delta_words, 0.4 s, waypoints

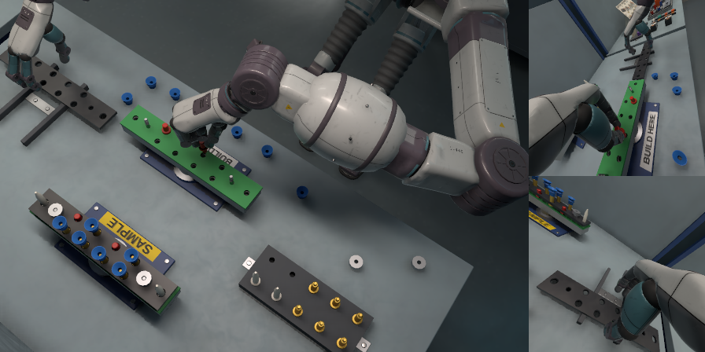R -471 979 760, 0 100 0, -59 0 -81, 71, tips 22 12 154, 30 104 155, 6 104 155. L -110 938 551, 1 100 -2, 100 0 9, 0, tips 21 -45 153, 24 -71 155, 9 -55 79. Base. Camera 1058, 2 89 45, 100 -2 0

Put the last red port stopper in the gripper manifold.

R right 0 close 1t500500500i500500500m500500500 L left 1 down 3 near 1 tipaway 0t502485495i502515495m500500500 B500500500
